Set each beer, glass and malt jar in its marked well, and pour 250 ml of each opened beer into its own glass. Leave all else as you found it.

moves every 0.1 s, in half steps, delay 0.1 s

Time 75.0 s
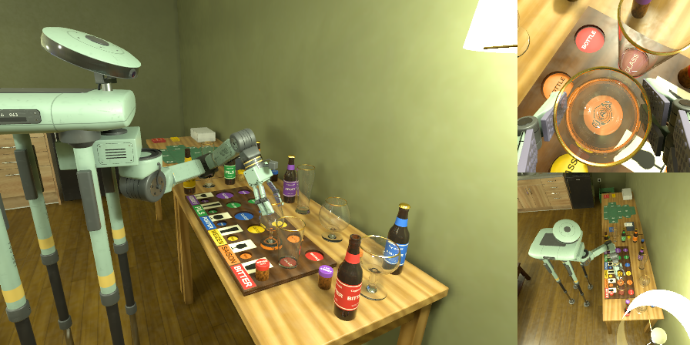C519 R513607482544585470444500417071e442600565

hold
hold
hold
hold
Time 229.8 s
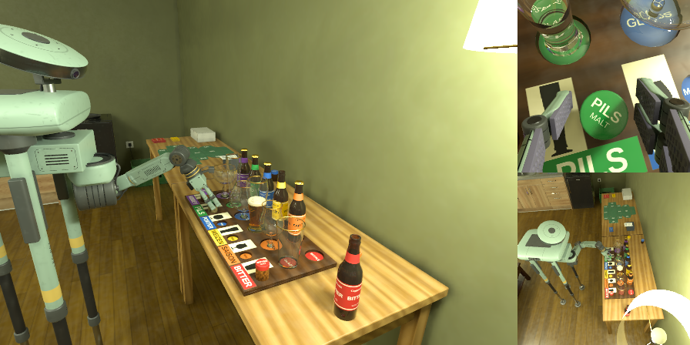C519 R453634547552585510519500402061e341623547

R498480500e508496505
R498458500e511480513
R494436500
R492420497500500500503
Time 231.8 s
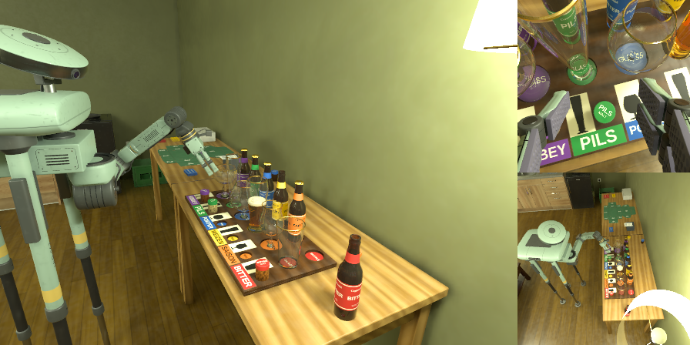C519 R451595548552585510519500402066e348597558

R500500502 B504528500
B505533500
B507537500
B507540500
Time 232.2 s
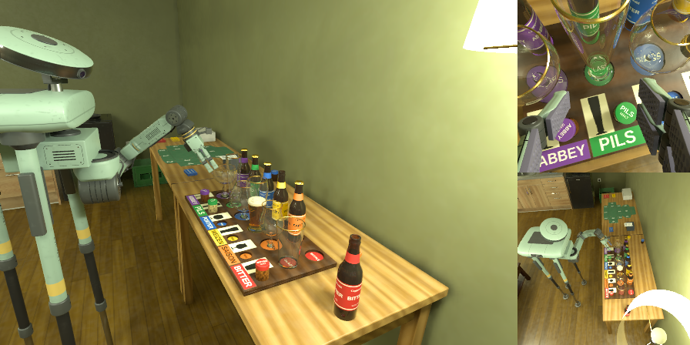C519 R450595561552585510519500402066e346597572

B507542500
B507543500
B507542500
B507542500
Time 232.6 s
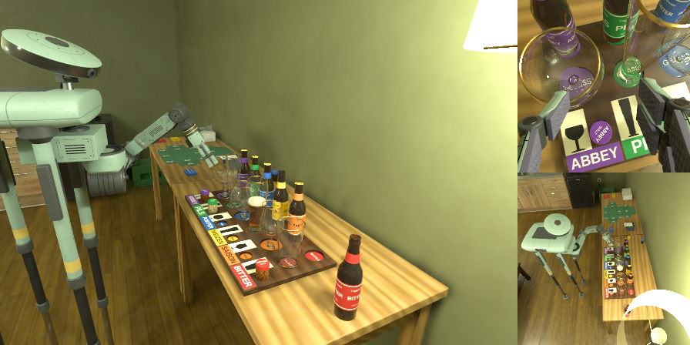C519 R447595580552585510519500402066e343597589

B507540500
B506536500
B505532500
B504526500
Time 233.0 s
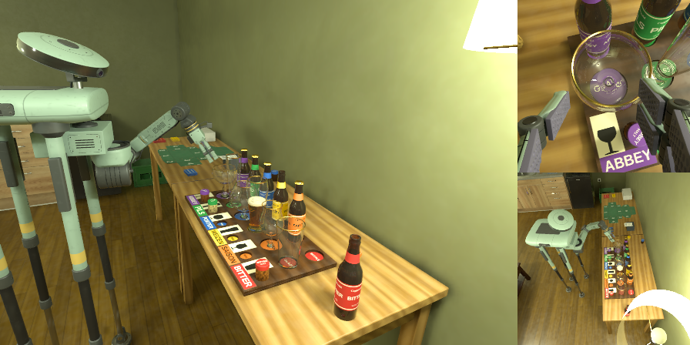C519 R445595595552585510519500402066e341597605

B504521500
B503514500
B502508500
hold
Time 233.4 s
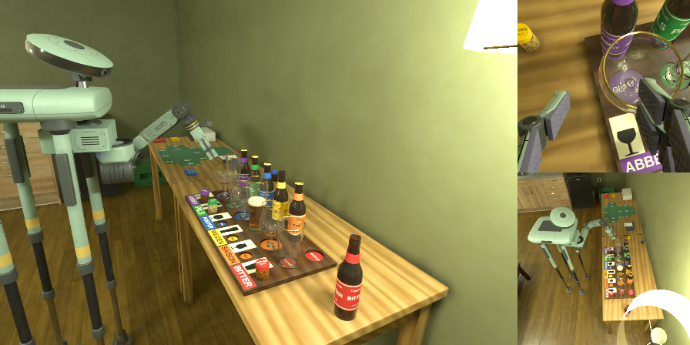C519 R444595603552585510519500402066e340597611

hold
hold
hold
hold
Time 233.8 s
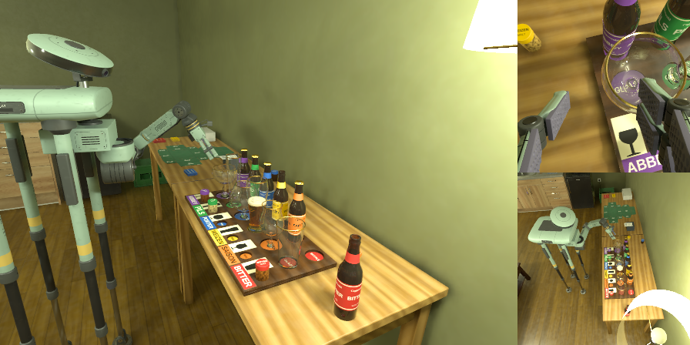C519 R444595602552585510519500402066e340597611

R519500511500498500500
R538500527
R559500540500496500500
R573500549500494500500
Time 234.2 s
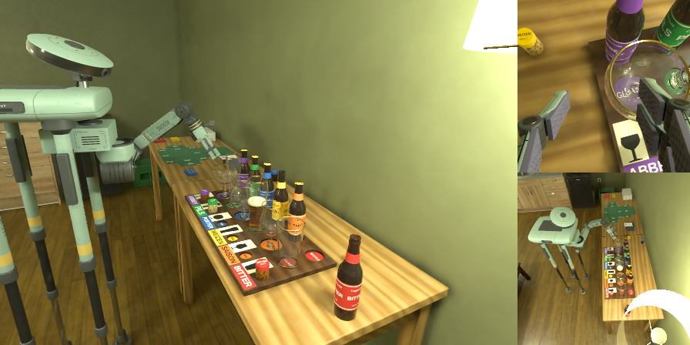C519 R451595607552585511520500402066e346595613

R584500556500492500500
R592500561500492500500
R596500563502492498500
R596500563502492498500
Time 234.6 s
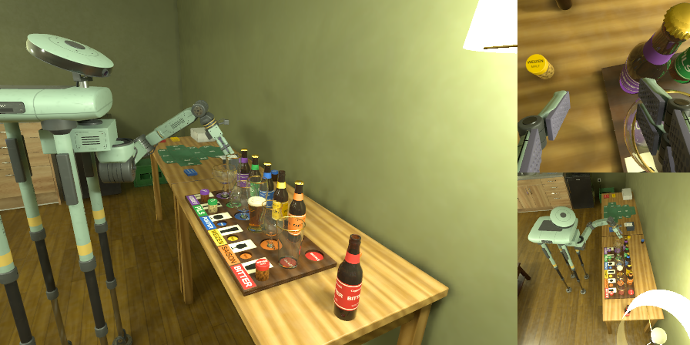C519 R467595618551585512525499403066e361590615

R594500563502490498500
R594500563502490498500
R596502565502492498500
R592508563502492498500
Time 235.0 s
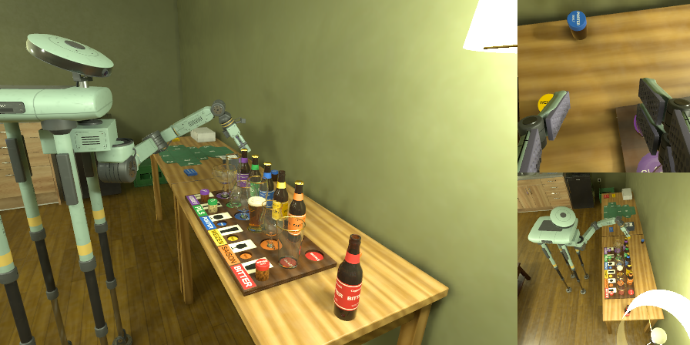C519 R487595631550585516531499405066e379585614

R588522558502492498500
R584540556502492498500
R577554551502492498500
R567560545502492498500
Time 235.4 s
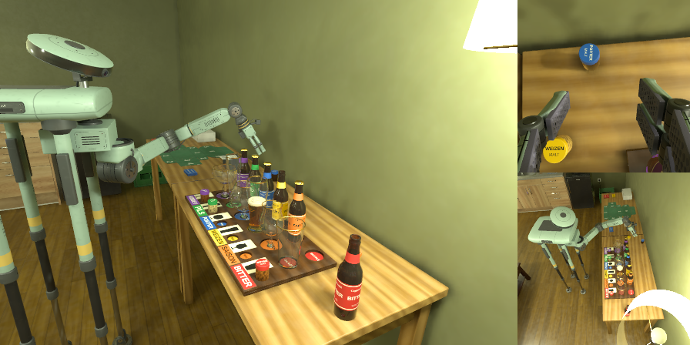C519 R504601643549585518535500406066e395584610

R561560542502492498500
R557560538502492498500
R554558536500492498500
R550556534500494500500
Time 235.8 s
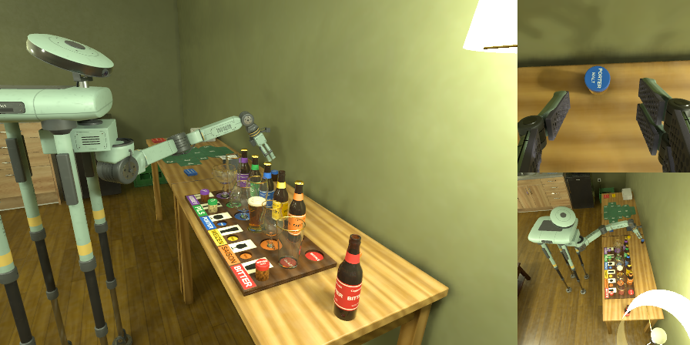C519 R518615652548585521541499409066e409586604

R542548529502496500500
R535536520502496498500
R519520511
hold
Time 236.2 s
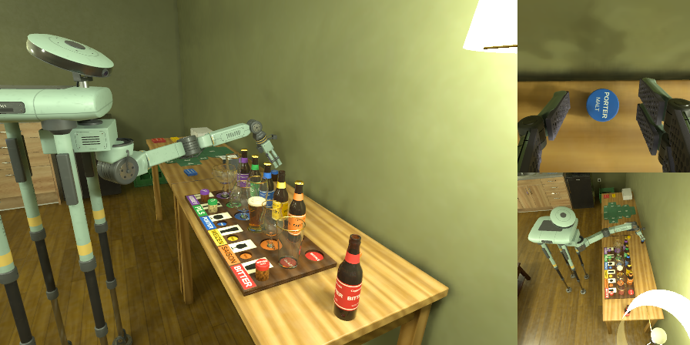C519 R525623656548585522543499410066e419587597

R500500502
hold
R500504502
R502518502
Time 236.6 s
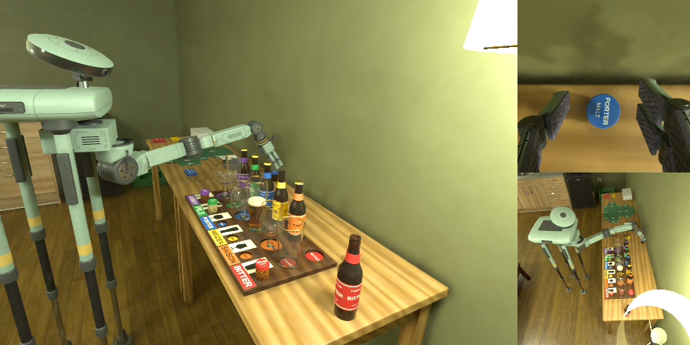C519 R525623656548585523543500410066e419587597

R502534502500500502497
R502546502
R502550502502500500495
R502544504
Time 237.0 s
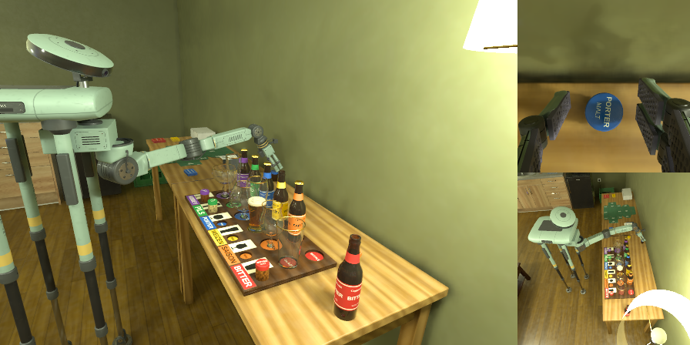C519 R525631657547585523543500410061e419591597

R504534502
R504520500
hold
hold
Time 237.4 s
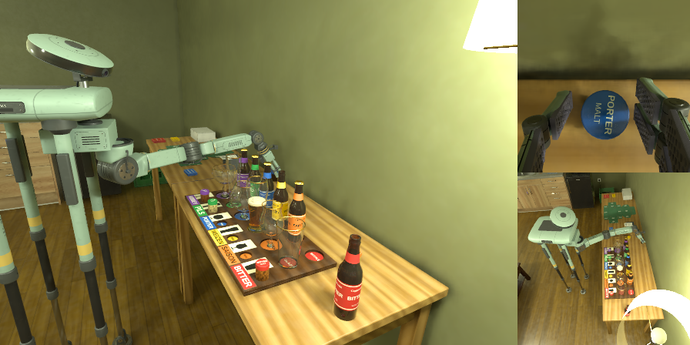C519 R526636657548585523543501410061e419593597

R498498500500498500468
hold
R500500500
hold
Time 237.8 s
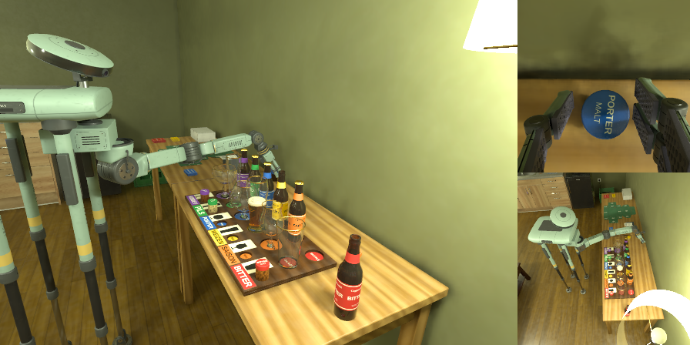C519 R526636657547585524544501410052e419593597

hold
hold
hold
hold
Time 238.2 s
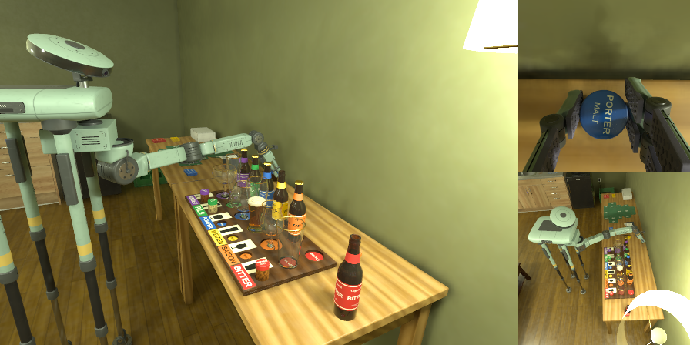C519 R526636657547585524544501410040e419593597

hold
hold
R500494500498500500500
R500488500
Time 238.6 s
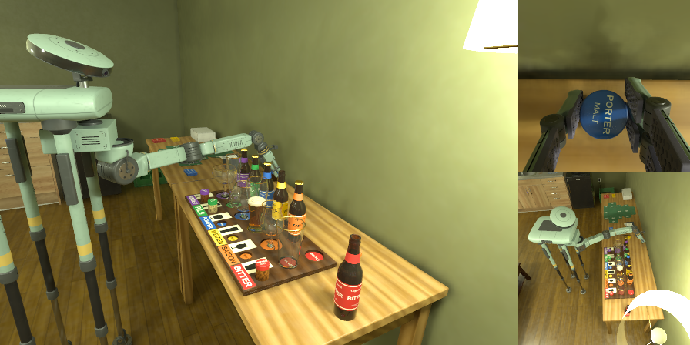C519 R526636657547585524544501410040e419593597

R500476500
R500470500
R500468500
R500474500
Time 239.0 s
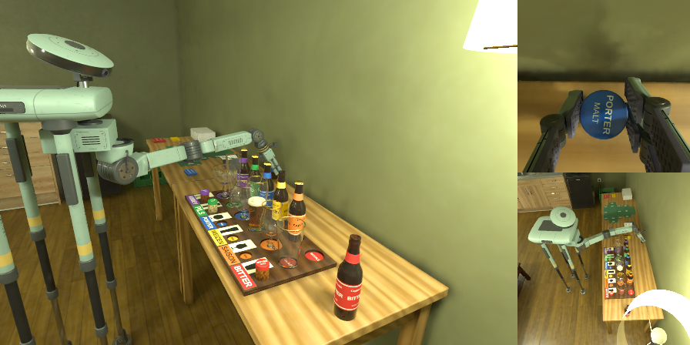C519 R526630657548585523544500410040e420590596

R500484500
hold
hold
hold
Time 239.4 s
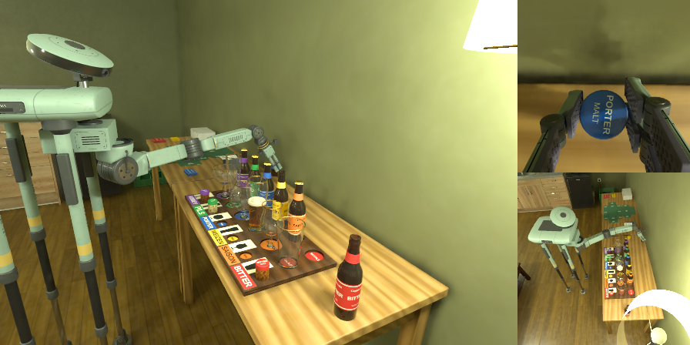C519 R526628657548585523544500410040e420589596

R486484493
R469466484
R448448476500498500500e422504549
R436436469
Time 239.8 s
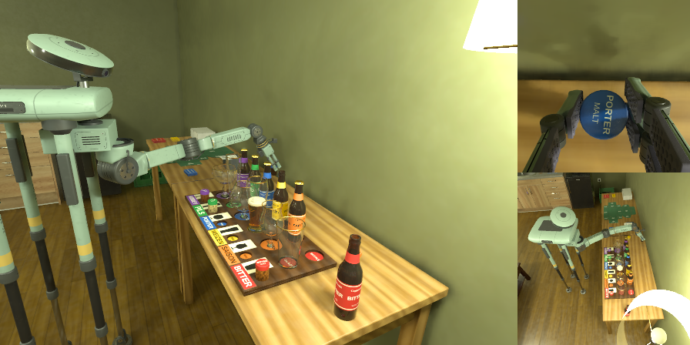C519 R520622654547585524545500410040e411589603

R426426465498496500500
R420418462498496500500
R420418462498496500500
R422420463498496502500
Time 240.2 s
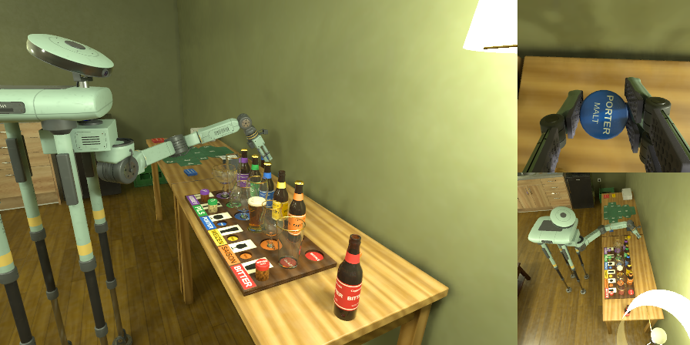C519 R507609648548584525547500412040e393586610

R422420463
R421418460500496502500
R419418458
R419422456500496500500e443474506
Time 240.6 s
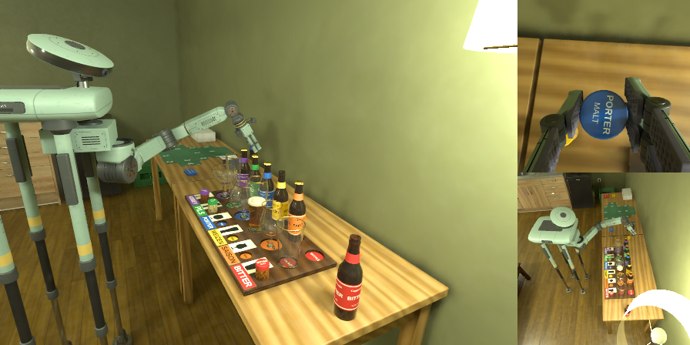C519 R489590639546584527549500413040e380579613

R419430452498496500500
R418436446498496502500
R416448438498496502500
R415458430498496502500
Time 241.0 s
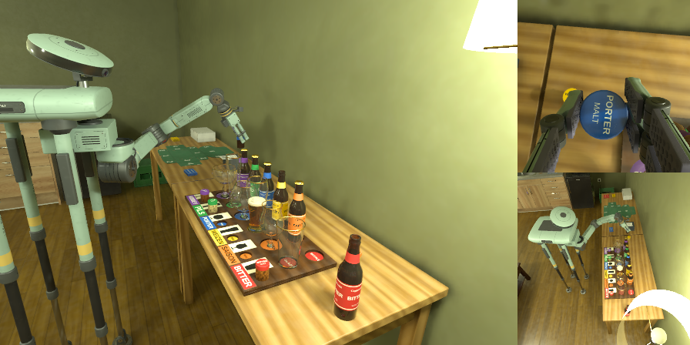C519 R472577628546584528552500415040e368575613

R419476420498496502500e426468491
R426488413500496502500e429468489
R435496403500496502500e443472488
R445498396498496500500e447460482
